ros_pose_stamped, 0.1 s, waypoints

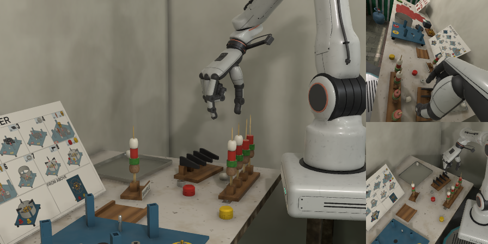R 350 -266 222, -10 4 -99, 75 66 -5, 45, tips 22 21 177, 22 112 178, 9 62 106, -14 57 94, -30 56 84. Base. Camera 278 1291 522, 13 -97 -21, -99 -13 0
pose: {position: {x: 0.3497, y: -0.2662, z: 0.2217}, orientation: {x: -0.412, y: -0.910, z: 0.001, w: 0.055}}
gripper: {position: 0.0450}
thumb: {thumb_x: 0.0217, thumb_y: 0.0210, thumb_z: 0.1766}
index: {index_x: 0.0218, index_y: 0.1125, index_z: 0.1782}
middle: {middle_x: 0.0092, middle_y: 0.0621, middle_z: 0.1058}
ring: {ring_x: -0.0139, ring_y: 0.0571, ring_z: 0.0937}
little: {little_x: -0.0302, little_y: 0.0556, little_z: 0.0843}
base: {forward: 0.0000, left: 0.0000, turn_left: 0.000}

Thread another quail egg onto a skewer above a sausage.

pose: {position: {x: 0.3754, y: -0.2829, z: 0.2134}, orientation: {x: -0.512, y: -0.859, z: 0.013, w: 0.008}}
gripper: {position: 0.0277}
thumb: {thumb_x: 0.0217, thumb_y: 0.0325, thumb_z: 0.1767}
index: {index_x: 0.0218, index_y: 0.0968, index_z: 0.1782}
middle: {middle_x: 0.0091, middle_y: 0.0613, middle_z: 0.1066}
ring: {ring_x: -0.0139, ring_y: 0.0569, ring_z: 0.0934}
little: {little_x: -0.0299, little_y: 0.0555, little_z: 0.0843}
base: {forward: 0.0007, left: 0.0003, turn_left: 0.000}
